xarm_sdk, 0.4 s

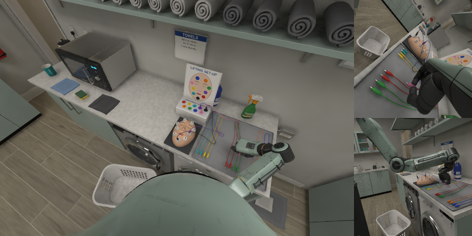R 505 -325 93, 23 -12 -97, 45 90 0, 0, tips 23 44 128, 25 67 131, 8 54 76, -13 51 68. Base. Camera 104 8 911, 60 7 -80, 11 -99 0
arm.set_servo_cartesian([505.3, -325.2, 93.2, -179.9, 14.7, 153.6])
arm.set_gripper_position(0)
arm.move_thumb(22.6, 44.2, 127.7)
arm.move_index(24.5, 67.1, 130.9)
arm.move_middle(8.1, 53.6, 76.3)
arm.move_ring(-13.4, 51.4, 68.0)
base.move(0.0, 0.0, 0.0)

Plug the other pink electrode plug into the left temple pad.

arm.set_servo_cartesian([549.9, -244.8, 128.1, -177.8, 21.7, 157.5])
arm.move_thumb(25.1, 63.6, 116.9)
arm.move_index(29.0, 46.9, 117.3)
